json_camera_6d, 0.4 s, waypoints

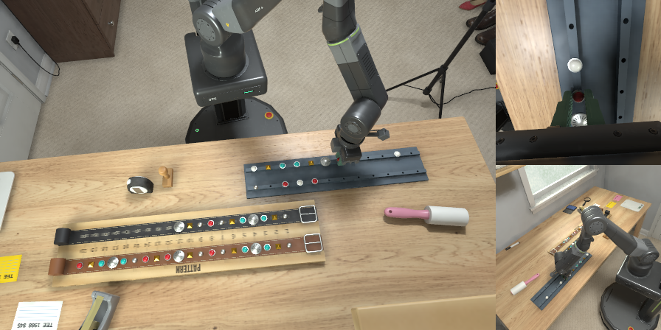R 293 -20 986, 5 43 90, 9 90 -43, 17. Base. Camera 928, -5 -43 -90
{"arm": {"position": [0.293, -0.020, 0.986], "rotation": [0.995, -0.101, -0.009, 0.087, 0.897, -0.433], "gripper": 0.017}, "base": [0.000, 0.000, 0.000]}

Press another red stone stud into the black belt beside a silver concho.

{"arm": {"position": [0.271, -0.031, 0.945], "rotation": [0.995, -0.097, -0.015, 0.081, 0.898, -0.432], "gripper": 0.000}, "base": [0.000, 0.000, 0.000]}
